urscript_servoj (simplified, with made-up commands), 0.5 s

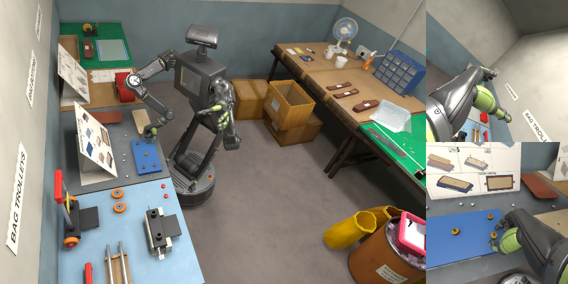R joints 81 5 -133 113 -144 97 19, 397 -51 36, 46 27 -85, 50 -86 0, 16, tips 16 25 124, 16 69 125, 6 43 71, -10 40 62, -22 40 56. L joints 39 42 15 131 6 -79 102, 471 440 591, 99 -12 8, -10 -97 -22, 96, tips 15 12 123, 21 -106 124, 4 -106 125, -13 -107 122, -28 -104 102. Torso joints 472. Base. Camera 1219 944 1332, -61 -38 -70, -64 76 15
right: servoj([1.4155, 0.0787, -2.3227, 1.9785, -2.5200, 1.6960, 0.3292])
right: rq_move(212)
right: set_thumb([0.016, 0.025, 0.124])
right: set_index([0.016, 0.069, 0.125])
right: set_middle([0.006, 0.043, 0.071])
right: set_ring([-0.010, 0.040, 0.062])
right: set_little([-0.022, 0.040, 0.056])
left: servoj([0.6841, 0.7325, 0.2695, 2.2862, 0.1074, -1.3767, 1.7858])
left: rq_move(0)
left: set_thumb([0.015, 0.012, 0.123])
left: set_index([0.021, -0.106, 0.124])
left: set_middle([0.004, -0.106, 0.125])
left: set_ring([-0.013, -0.107, 0.122])
left: set_little([-0.028, -0.104, 0.102])
set_torso([0.472])
set_base([0.000, 0.000, 0.0000])

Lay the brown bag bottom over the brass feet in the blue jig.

right: servoj([1.4374, 0.0890, -2.3093, 2.0174, -2.5053, 1.7155, 0.3309])
right: rq_move(213)
right: set_thumb([0.015, 0.025, 0.124])
right: set_index([0.015, 0.069, 0.125])
right: set_middle([0.006, 0.043, 0.074])
right: set_ring([-0.010, 0.040, 0.065])
right: set_little([-0.021, 0.039, 0.059])
set_base([0.000, 0.000, -0.0001])
